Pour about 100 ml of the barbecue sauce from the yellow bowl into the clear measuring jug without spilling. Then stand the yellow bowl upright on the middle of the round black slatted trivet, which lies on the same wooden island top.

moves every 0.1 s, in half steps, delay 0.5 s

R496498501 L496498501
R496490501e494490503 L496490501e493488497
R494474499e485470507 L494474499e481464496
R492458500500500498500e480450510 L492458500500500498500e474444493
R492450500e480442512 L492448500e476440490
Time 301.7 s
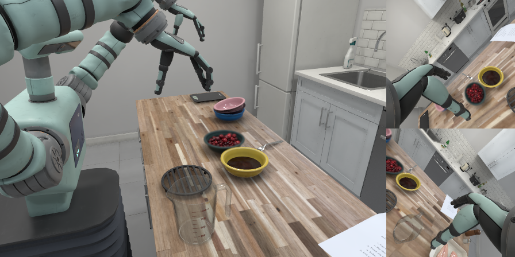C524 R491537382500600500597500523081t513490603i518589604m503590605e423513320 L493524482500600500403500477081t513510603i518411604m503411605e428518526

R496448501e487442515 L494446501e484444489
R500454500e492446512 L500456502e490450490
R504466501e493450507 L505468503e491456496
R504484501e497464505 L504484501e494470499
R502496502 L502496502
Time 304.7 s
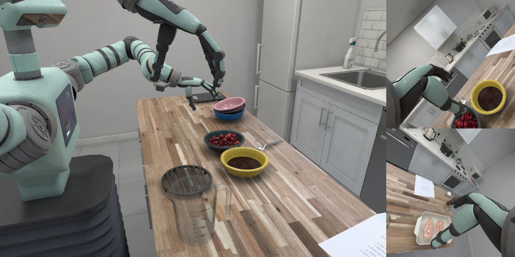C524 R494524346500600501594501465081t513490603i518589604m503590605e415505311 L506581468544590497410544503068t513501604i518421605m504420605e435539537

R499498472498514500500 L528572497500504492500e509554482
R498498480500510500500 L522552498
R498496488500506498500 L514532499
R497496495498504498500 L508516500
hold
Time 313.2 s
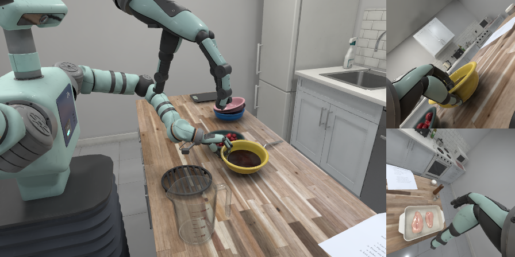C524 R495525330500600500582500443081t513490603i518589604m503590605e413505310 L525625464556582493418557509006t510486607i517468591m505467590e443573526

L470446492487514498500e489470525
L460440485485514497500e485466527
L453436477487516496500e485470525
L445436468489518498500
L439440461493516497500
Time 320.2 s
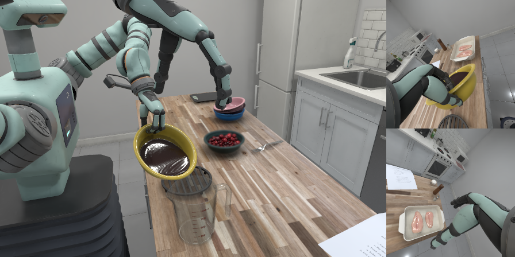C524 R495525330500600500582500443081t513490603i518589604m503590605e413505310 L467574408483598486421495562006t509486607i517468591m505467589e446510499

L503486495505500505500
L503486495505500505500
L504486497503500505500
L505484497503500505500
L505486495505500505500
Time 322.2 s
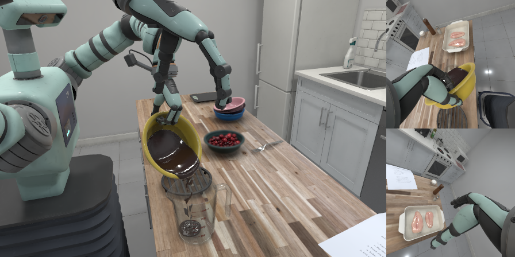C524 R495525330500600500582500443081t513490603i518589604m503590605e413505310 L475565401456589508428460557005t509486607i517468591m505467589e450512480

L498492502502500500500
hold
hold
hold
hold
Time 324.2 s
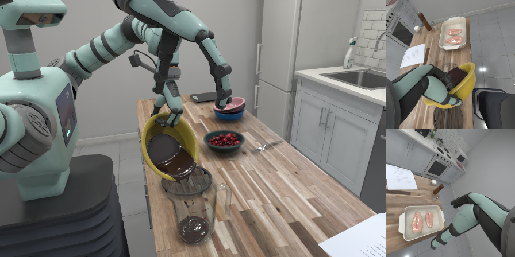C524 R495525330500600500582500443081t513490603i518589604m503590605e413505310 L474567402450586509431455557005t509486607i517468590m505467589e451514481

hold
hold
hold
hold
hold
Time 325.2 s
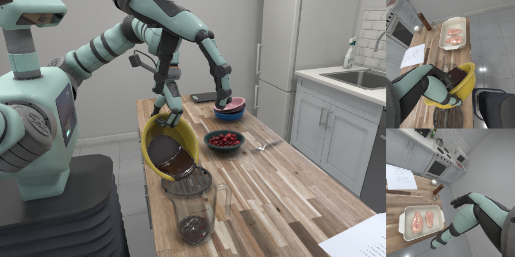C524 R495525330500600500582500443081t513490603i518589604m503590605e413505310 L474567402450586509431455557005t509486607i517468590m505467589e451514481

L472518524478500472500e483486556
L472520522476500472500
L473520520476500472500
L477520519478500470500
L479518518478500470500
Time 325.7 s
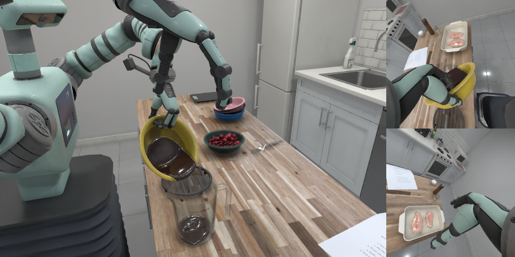C524 R495525330500600500582500443081t513490603i518589604m503590605e413505310 L471570404461592500426468560005t509486607i517468590m505467589e449512491

L479518516478500472500
L482518514476500472500
L486518513476500470500
L488516511478500472500
L489514508481500475500
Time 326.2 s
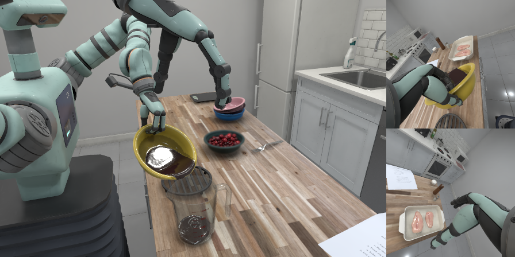C524 R495525330500600500582500443081t513490603i518589604m503590605e413505310 L466577409486597480422502563006t509486607i517468591m505467589e445511504

L491512506481500477500
L491510504484500479500
L493510504486500482500
L495510505489500484500
L500508510489502488500
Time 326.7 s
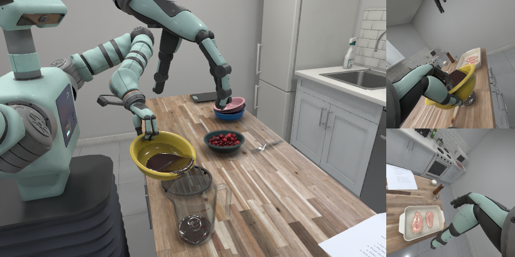C524 R495525330500600500582500443081t513490603i518589604m503590605e413505310 L463584412510591461426533559006t509486607i517468591m505468589e450532514

L502506518492506489500
L507506533492510491500e470514547
L514506548495514493500
L520510561497520496500
L524514571498522498500
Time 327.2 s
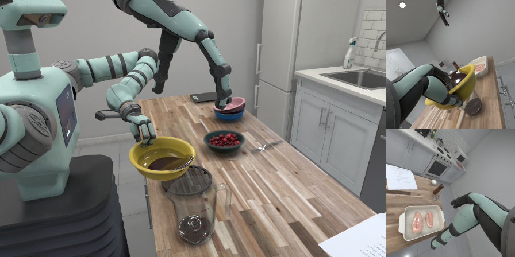C524 R495525330500600500582500443081t513490603i518589604m503590605e413505310 L462588412523583450433551554006t509486607i517468591m505468589e450549519

L526520579498522498500
L528526582498524498500
L531534584498524498500
L530540582500524498500
L527546576500526498500
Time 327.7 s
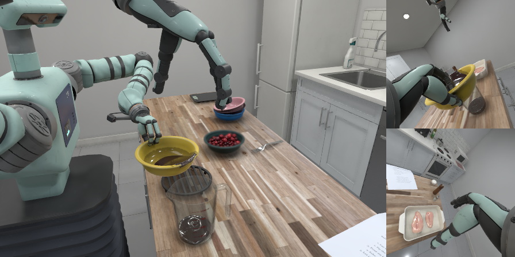C524 R495525330500600500582500443081t513490603i518589604m503590605e413505310 L466591423520580443443556560006t509486607i517468591m505468589e438550536

L526552568498526498500
L523554557498524498500
L521556545498522500500
L518550529498520500500
L512544518498516498500
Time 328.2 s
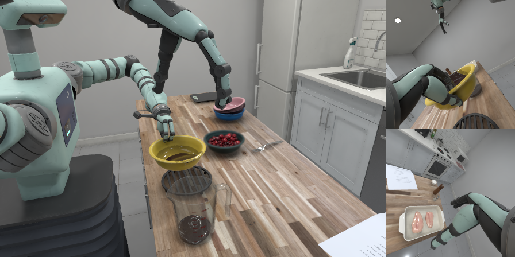C524 R495525330500600500582500443081t513490603i518589604m503590605e413505310 L475602446507580441458556571006t509487607i517468591m505468589e424558546

L506530509498512498500
L500516502498508498500
L498504500
hold
L498494500
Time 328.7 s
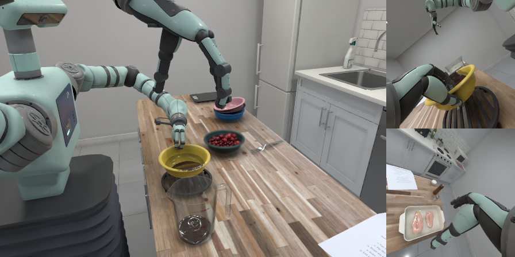C524 R495525330500600500582500443081t513490603i518589604m503590605e413505310 L481618459494580440474556578006t509487607i517468591m505468589e427569543

hold
hold
hold
hold
L498492498
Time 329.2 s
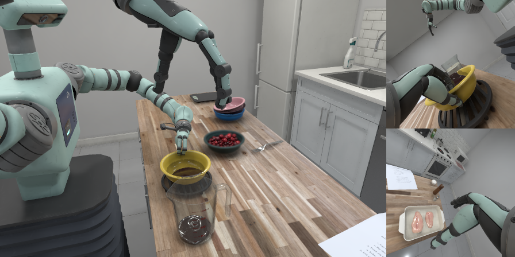C524 R495525330500600500582500443081t513490603i518589604m503590605e413505310 L481622459491580440478557579006t509487607i517468591m505468589e428571541

hold
hold
hold
hold
hold
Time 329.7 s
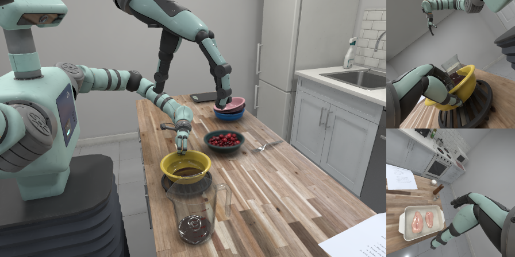C524 R495525330500600500582500443081t513490603i518589604m503590605e413505310 L482622459491580440478557579006t509487607i517468591m505468589e428571541

L496500503496504499500
L497504505494506499500
L497506505
L496506503498504498500
L496504501
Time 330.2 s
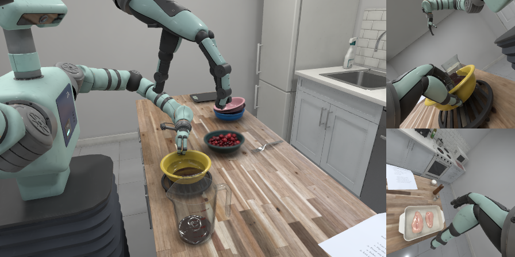C524 R495525330500600500582500443081t513490603i518589604m503590605e413505310 L482622459491580440478557579006t509487607i517468591m505468589e428571541

L498500500
hold
hold
Lt499476496i500500502m500499503
Lt495509498i502486509m498487511
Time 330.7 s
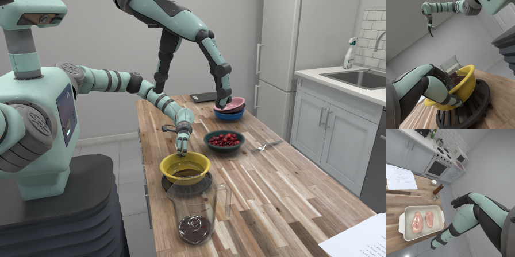C524 R495525330500600500582500443081t513490603i518589604m503590605e413505310 L481625460489579440481558579006t509487607i517468591m505468589e429573540

Lt493519496i501485509m498487510
L496498501498500500500t495525495i500484507m499485509
L496502501500500502500t498515497i500483506m499484508
L498500500t500502499i500486504m500485505
Lt500495500i500491503
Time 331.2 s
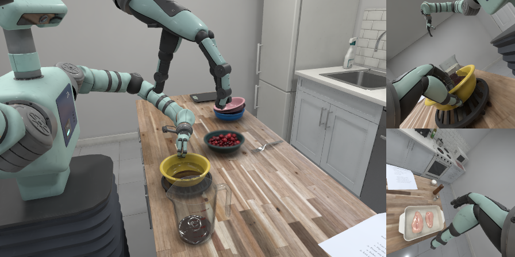C524 R495525330500600500582500443081t513490603i518589604m503590605e413505310 L481625460489579439481558579007t509486607i517466593m505466591e429573540

Lt500493500i500497501
Lt500494500
hold
Lt501497500
hold
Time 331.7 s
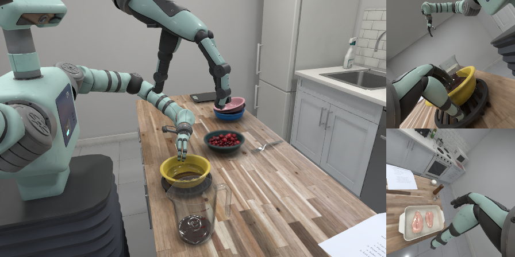C524 R495525330500600500582500443081t513490603i518589604m503590605e413505310 L481625460488579439481558579050t503505603i518442604m503443605e429573540

L498496500t509495501i500489500m500489500
L499490504t509501501i500484500m500484500
L500480512t507508501i500480500m501480500
L504466520t503514500i500484500m501481500
L505452527t501513499i500489500m500486500
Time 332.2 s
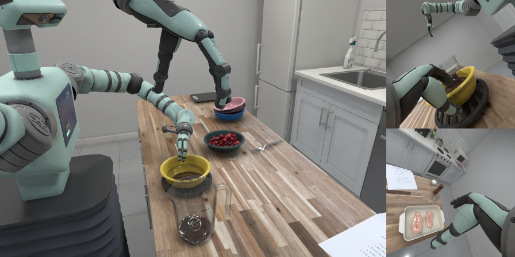C524 R495525330500600500582500443081t513490603i518589604m503590605e413505310 L481625460488579439481558579045t504497603i518440605m503440605e429573540

L505434536i500493499m500492500
L508420541i500496499
L508418541
L507426537
L505444527
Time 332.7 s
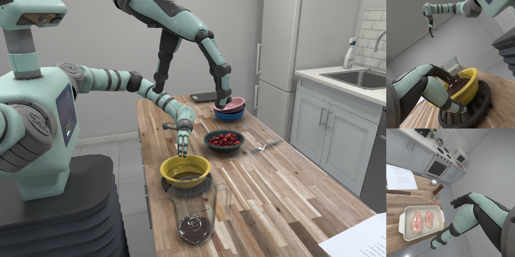C524 R495525330500600500582500443081t513490603i518589604m503590605e413505310 L482620463488579439481558579077t513506604i518417605m504416606e428569542

L503462518
L500480508
L498492502
hold
hold
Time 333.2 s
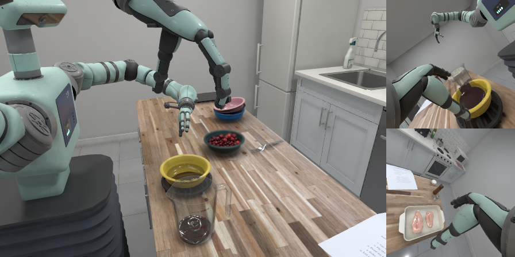C524 R495525330500600500582500443081t513490603i518589604m503590605e413505310 L485600473488579439481558579081t513510603i518411604m503411606e425557546

L493506495501498496500t500491501i500505501m500504500
L488514490502494491500
L482526483504490487500i500506501m500504500
L479540476505486485500i500505500m500504500
L477544474507486482500m500504500
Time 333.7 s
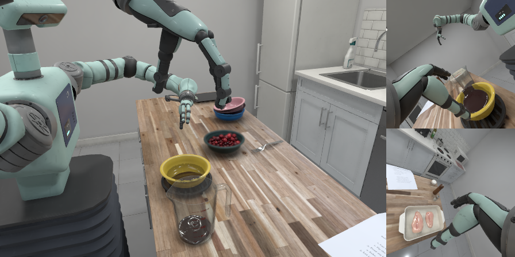C524 R495525330500600500582500443081t513490603i518589604m503590605e413505310 L485597475488579439481558579081t513510603i518411604m503411606e424556546

L477540474504486481500m500504500
L482530479503488485500t500496501m500501500
L487518486502492491500t500499500m500502500
L493508493501496496500
Lt500502500
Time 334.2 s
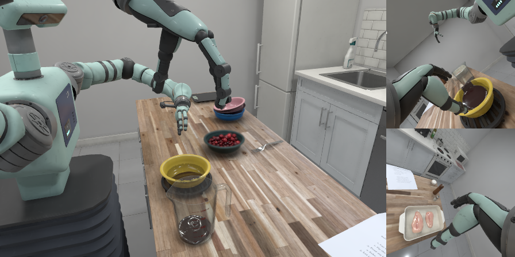C524 R495525330500600500582500443081t513490603i518589604m503590605e413505310 L482605470502581442480557579071t513501604i518420606m504416605e419560549

Lt500501500
hold
hold
hold
hold
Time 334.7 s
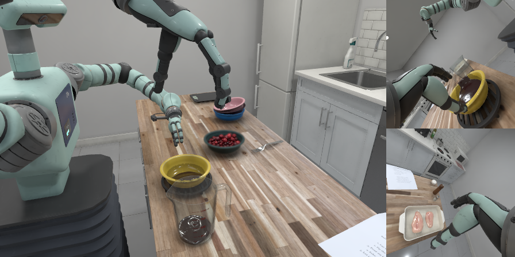C524 R495525330500600500582500443081t513490603i518589604m503590605e413505310 L479611466514582444479558579067t513500604i518421605m504420605e416564550

L498500500
hold
hold
hold
L499510494
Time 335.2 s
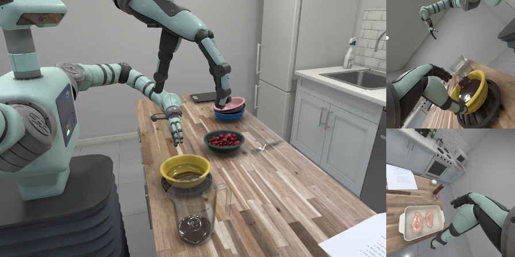C524 R495525330500600500582500443081t513490603i518589604m503590605e413505310 L479611466514582444479558579068t513501605i518421605m504420605e416564550

L499526486
L502538479
L504542477
L504538477
L504534477
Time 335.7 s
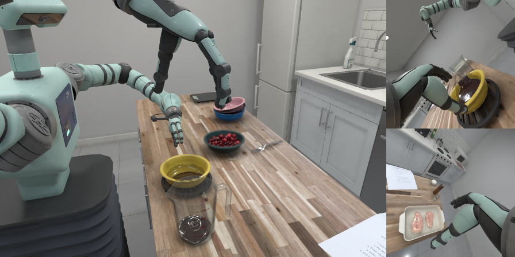C524 R495525330500600500582500443081t513490603i518589604m503590605e413505310 L479612466514582444479558579068t513501605i518421605m504420605e417565550

L500526482
L500516488
L499506494
L498500498
hold
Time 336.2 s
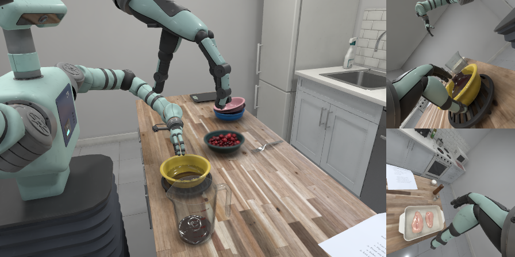C524 R495525330500600500582500443081t513490603i518589604m503590605e413505310 L481623460514582444479558579068t513501605i518421605m504420605e421573546

hold
Li500512500m500512500
Li500517501m499514501
Li501518500m499515499
Li501518498m500517496
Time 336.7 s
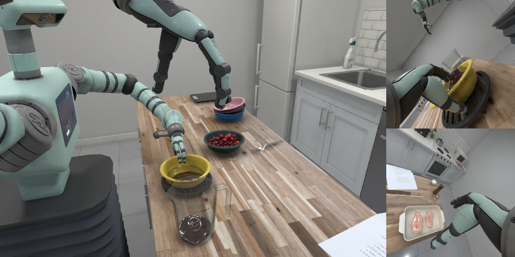C524 R495525330500600500582500443081t513490603i518589604m503590605e413505310 L481627458514582444479558579068t513501605i518421605m504420605e422575544

Li500518496m501517495
Li499517494m501516493
L498498500i498516493m501515492
Li498515492m501514491
Li499512492m500512492
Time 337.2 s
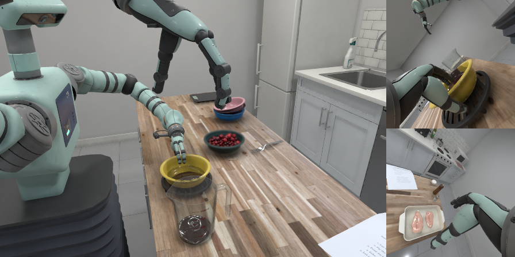C524 R495525330500600500582500443081t513490603i518589604m503590605e413505310 L481627458514582444479558579052t513501605i518438606m503435605e422575544

Li499508493m500510493
Li499504494
Li500503495
Lt501490500i500501499
Lt503477500i500500501
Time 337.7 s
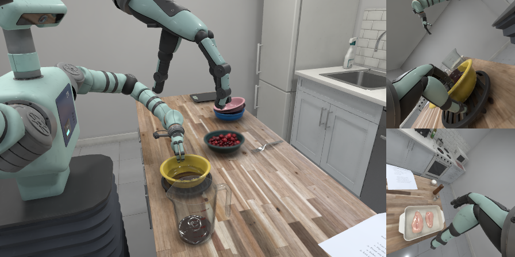C524 R495525330500600500582500443081t513490603i518589604m503590605e413505310 L481627458514582444479558579026t513501605i518465596m505460594e422575544

Lt502476501
Lt502480500i500503495
Lt500480499i500505493
Lt499475496i500507491m500502499
Lt499470494i500510489m499503499
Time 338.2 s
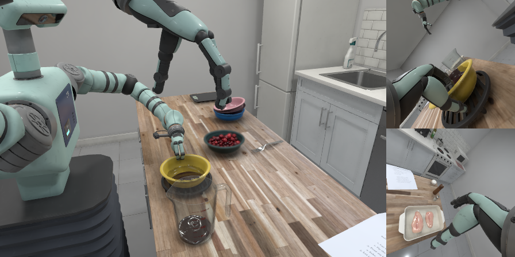C524 R495525330500600500582500443081t513490603i518589604m503590605e413505310 L481627458514582444479558579015t514496605i517470590m505468588e422575544

Lt499465490i500511488m499504498
Lt498464488i499511488m499506496
Lt497464487m500507494
hold
Lt496474494i499506496m501502497
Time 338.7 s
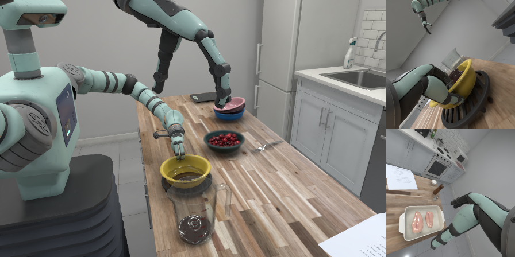C524 R495525330500600500582500443081t513490603i518589604m503590605e413505310 L481627458514582444479557579005t515484607i517467591m504467590e422575544

Lt497469491i499510492m501504495
Lt497467490m502505493
Lt497465488i499511489m502507491
L498494500t497463486i499511488m502509488
L498492502t496463486m501510487
